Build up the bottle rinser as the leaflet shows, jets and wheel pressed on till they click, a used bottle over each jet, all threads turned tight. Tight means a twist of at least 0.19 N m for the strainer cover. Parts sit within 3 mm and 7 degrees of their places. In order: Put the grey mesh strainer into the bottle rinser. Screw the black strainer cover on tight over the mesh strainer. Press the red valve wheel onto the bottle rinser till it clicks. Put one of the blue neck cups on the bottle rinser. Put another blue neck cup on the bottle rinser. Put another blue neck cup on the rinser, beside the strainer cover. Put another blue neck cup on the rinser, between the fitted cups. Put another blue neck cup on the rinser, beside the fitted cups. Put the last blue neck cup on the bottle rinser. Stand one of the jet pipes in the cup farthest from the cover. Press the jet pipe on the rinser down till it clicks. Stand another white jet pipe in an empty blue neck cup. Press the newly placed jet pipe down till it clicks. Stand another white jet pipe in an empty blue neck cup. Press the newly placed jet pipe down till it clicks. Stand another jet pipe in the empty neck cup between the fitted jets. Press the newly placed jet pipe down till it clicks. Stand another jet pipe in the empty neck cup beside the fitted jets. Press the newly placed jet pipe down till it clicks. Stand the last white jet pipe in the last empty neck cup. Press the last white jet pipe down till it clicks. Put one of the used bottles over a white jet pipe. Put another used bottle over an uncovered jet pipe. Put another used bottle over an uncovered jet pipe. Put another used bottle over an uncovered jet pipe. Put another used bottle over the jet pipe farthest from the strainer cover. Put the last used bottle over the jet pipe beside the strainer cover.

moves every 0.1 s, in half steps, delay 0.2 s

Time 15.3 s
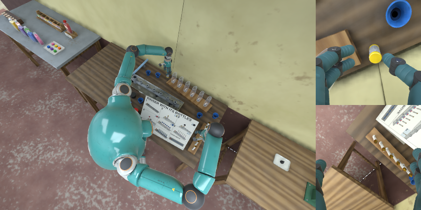C561 R571726310500600500480500598126t500425646i512574647m488574647e540680243 L525778494500600500458500591042t500530646i512471646m488471646e458699468

L518544531506500485500
L520548533506500483500t500496500i500504500m500504500
L515548524506500489500t500495500i500505500m500505500e514514500
L509542511t500495500e514512498
L504526503t500495500i500505500m500505500
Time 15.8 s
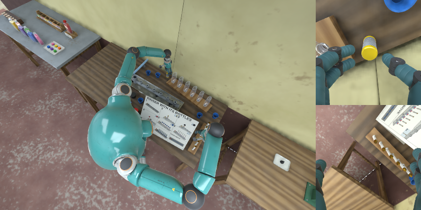C561 R571726310500600500480500598126t500425646i512574647m488574647e540680243 L530789501512599505458500591036t500528646i512474646m488474646e460703468

Lt500495500i500505500m500505500
Lt500495500i500505500m500505500
Lt500495500i500505500m500505500
Lt500495500i500505500m500505500
Lt500499500i500501500m500501500
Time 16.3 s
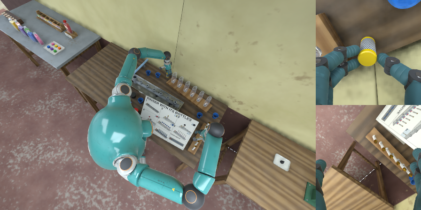C561 R571726310500600500480500598126t500425646i512574647m488574647e540680243 L530792501512599506459500591023t500520646i512481647m488481647e461705468

Lt500495498i500503499m500503499
Lt500491497i500506498m500506498
L500498500t500488495i500508497m500508497
L500482500t500489496
L500462500t500489496i500510497m500509497
L500438498
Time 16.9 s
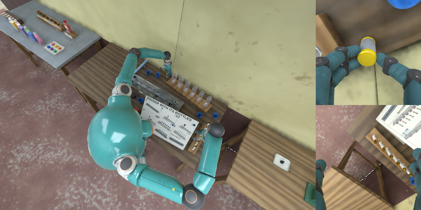C561 R571726310500600500480500598126t500425646i512574647m488574647e540680243 L530791501512599506459500591020t500519645i512481647m488482646e460704468

L495422493
L487414480
L476416467
L469422458
L468432455
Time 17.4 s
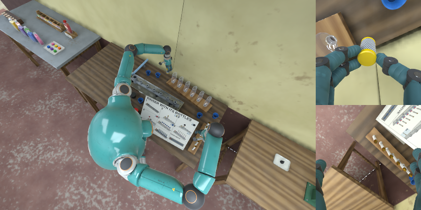C561 R571726310500600500480500598126t500425646i512574647m488574647e540680243 L528771497512599506458500591020t500519645i512481647m488482646e452695468

L473448462
L481466475
L492482487
hold
L500500500
